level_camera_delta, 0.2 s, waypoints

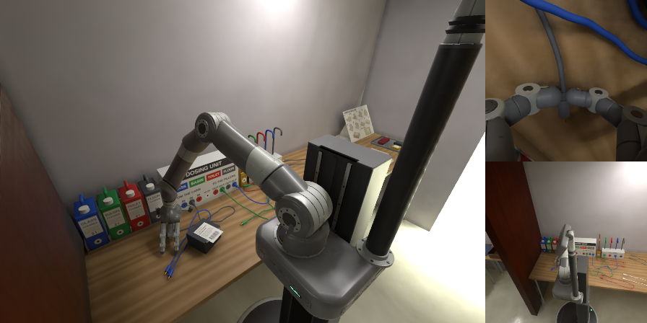R -360 835 783, -8 99 -7, 17 -6 -98, 4, tips 0 -18 157, 30 121 160, 0 10 159, -30 121 160. Base. Camera 841, -1 48 88, 100 1 0

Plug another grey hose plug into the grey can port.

R500500500500500500496t500512493i500492506m500482489r500492506 B500500500
